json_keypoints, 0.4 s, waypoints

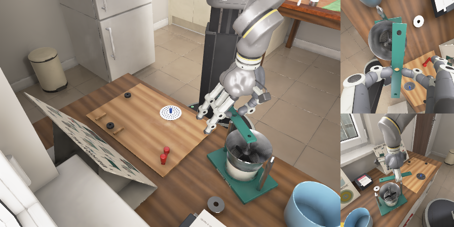R 636 45 969, -1 -1 -100, 48 -88 0, 20, tips 0 -23 158, 30 96 176, 0 20 161, -30 96 176. Base. Camera 1193 -23 1461, -72 -16 -68, -22 98 -1
{"arm": {"points": [638.1, 46.5, 1089.1, 626.8, 62.6, 969.1, 645.9, 27.7, 969.2], "thumb": [0.0, -23.1, 158.4], "index": [30.3, 95.7, 176.3], "middle": [0.0, 20.0, 160.5], "ring": [-30.3, 95.7, 176.2]}, "base": [0.0, 0.0, 0.000]}

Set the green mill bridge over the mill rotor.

{"arm": {"points": [665.3, 100.9, 1081.2, 656.0, 109.2, 961.2, 671.5, 89.0, 961.3], "thumb": [0.0, -11.6, 151.9], "index": [30.3, 96.3, 175.8], "middle": [0.0, 2.5, 151.0], "ring": [-30.3, 96.2, 175.7]}, "base": [0.5, 0.0, 0.000]}
